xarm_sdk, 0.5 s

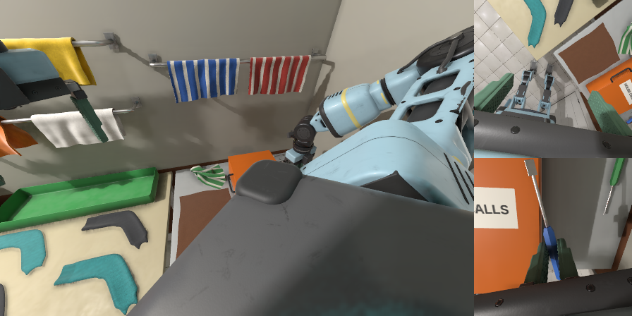R 176 -599 947, -4 -6 -100, -42 -90 7, 15. L 427 -61 1278, 0 0 -100, 0 -100 0, 110. Base. Head -54 40. Camera 102 -69 1420, 45 -62 -64, -81 -58 0
right.set_servo_cartesian([176.4, -598.6, 947.3, 176.1, 0.6, -25.0])
right.set_gripper_position(114)
left.set_servo_cartesian([427.0, -60.7, 1277.5, 180.0, 0.0, 0.1])
left.set_gripper_position(850)
base.move(0.0, 0.0, 0.0)
head.move(-54.3, 40.1)

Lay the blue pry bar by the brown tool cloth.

right.set_servo_cartesian([268.9, -525.8, 948.4, 178.7, 0.1, -5.9])
right.set_gripper_position(3)
left.set_servo_cartesian([427.2, -60.8, 1278.5, 179.9, -0.1, 0.1])
base.move(-0.2, 0.0, 0.0)
